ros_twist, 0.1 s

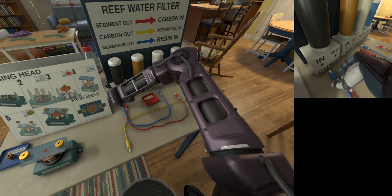R 572 13 51, 40 37 -84, 52 -85 -12, 21, tips 18 7 105, 18 43 104, 4 38 98, -8 31 50, -18 32 46. Base. Camera 133 -22 498, 67 -16 -72, -23 -97 0

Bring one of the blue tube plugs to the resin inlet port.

twist: {linear: {x: 0.065, y: -0.002, z: -0.082}, angular: {x: 0.00, y: 0.01, z: 0.04}}
gripper: {position: 0.021}
thumb: {thumb_x: 0.000, thumb_y: 0.000, thumb_z: 0.000}
index: {index_x: 0.000, index_y: 0.000, index_z: 0.000}
middle: {middle_x: 0.000, middle_y: 0.000, middle_z: 0.000}
ring: {ring_x: 0.000, ring_y: 0.000, ring_z: 0.000}
little: {little_x: 0.000, little_y: 0.000, little_z: 0.000}
cmd_vel: {linear: {x: 0.000, y: 0.000}, angular: {z: 0.00}}
